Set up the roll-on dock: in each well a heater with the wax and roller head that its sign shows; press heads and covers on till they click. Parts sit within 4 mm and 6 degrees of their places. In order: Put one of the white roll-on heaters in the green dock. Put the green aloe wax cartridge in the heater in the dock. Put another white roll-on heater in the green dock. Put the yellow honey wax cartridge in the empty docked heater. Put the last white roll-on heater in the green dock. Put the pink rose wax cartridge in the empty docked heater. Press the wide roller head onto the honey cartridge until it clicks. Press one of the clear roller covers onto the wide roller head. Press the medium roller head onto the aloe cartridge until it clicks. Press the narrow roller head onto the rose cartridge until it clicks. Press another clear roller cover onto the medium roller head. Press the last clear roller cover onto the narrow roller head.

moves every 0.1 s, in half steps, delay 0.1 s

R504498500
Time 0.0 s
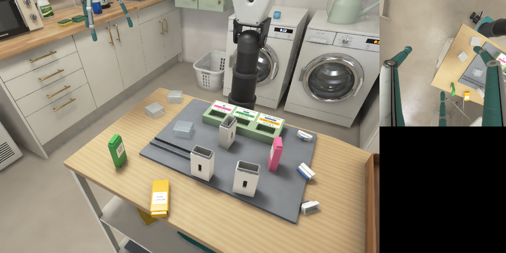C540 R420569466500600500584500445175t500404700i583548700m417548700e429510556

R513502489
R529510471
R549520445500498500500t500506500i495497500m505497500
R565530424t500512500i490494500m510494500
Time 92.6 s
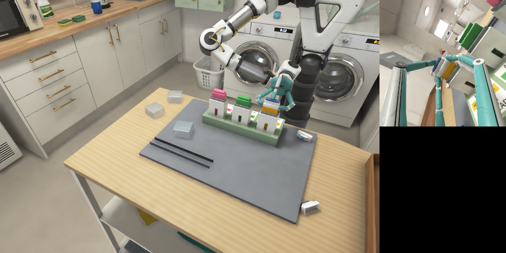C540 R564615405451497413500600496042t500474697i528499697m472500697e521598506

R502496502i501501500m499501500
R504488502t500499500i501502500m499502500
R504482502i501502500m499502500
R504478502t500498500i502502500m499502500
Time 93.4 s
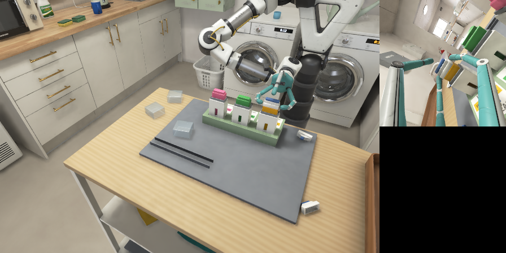C540 R564612405452499413501600498064t500461698i536513699m464513699e520597506

Ri500505501
Ri499503500m501502500
Rm500501500
Rm500501500
R505486506
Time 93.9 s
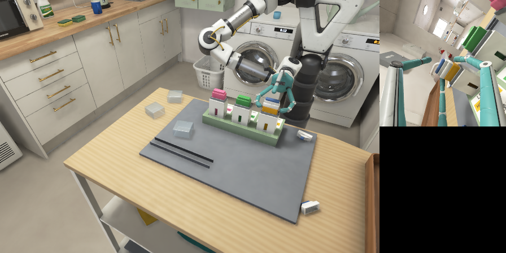C540 R564612405451499413501600498069t500459699i536520700m465520700e520597506

R507464515
R502434522498500498500t500494500i505503500m495503500e483474510
R490410525495500492500t500491500i507504500m493505500e472460519
R459404516493500485500e458444544
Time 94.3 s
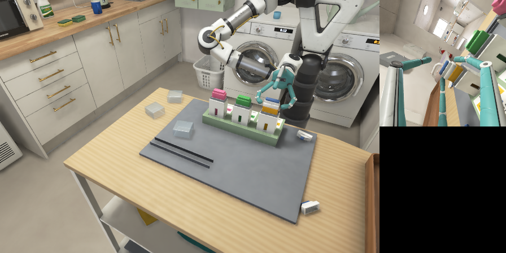C540 R565608407452499413501600498071t500458699i536521699m464521700e520595506

R418416502488500475500e447432579
R381436491485500465500
R356456489484500455500
R347470496485502445500
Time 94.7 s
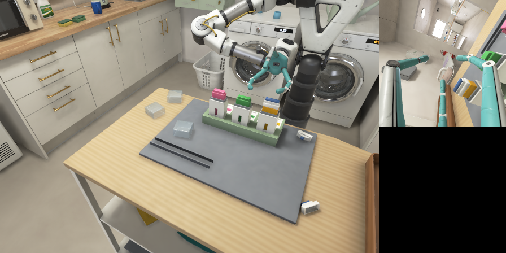C540 R550593408451500413517598491085t500450699i542524699m458525700e510582522

R344480508488504435500
R345482520491506428500e482426652
R346484532495510422500e492420649
R351484538500514418500
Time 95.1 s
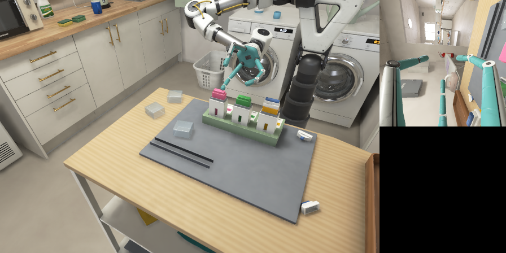C540 R527591408451510413546587484085t500450699i542524699m458525700e506574540

R355486542508518415500
R363484541514524414500
R369486540521528418500
R377490538525532419500
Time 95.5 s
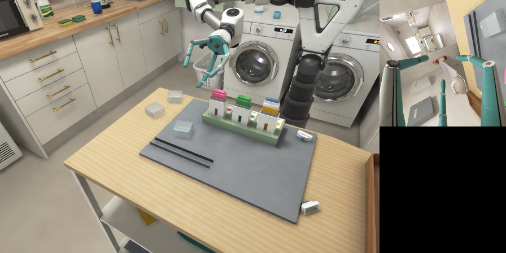C540 R498591416455539420583552479085t500450699i542524699m458525700e507559562

R383496537531534423500
R391506538535538424500
R401516539540540428500e487456445
R408532543544544434500
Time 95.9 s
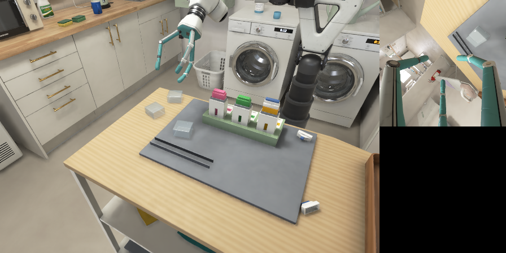C540 R478593423464570438593517466085t500450699i542524699m458525700e506552558

R416548546548544437500
R427574553551544443500
R439596560552542451500
R454614563548538459500
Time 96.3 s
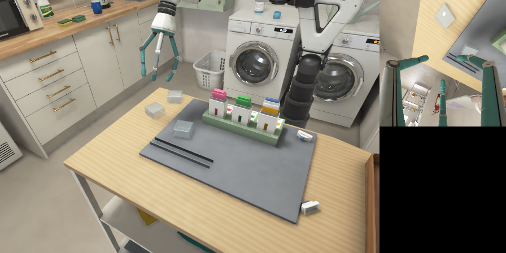C540 R466601432480590463585498448085t500450699i542524699m458525700e504548547

R468620563543532468500e499518428
R479618556536526477500e501524442
R486606547527520485500e500526454
R495594535519514490500
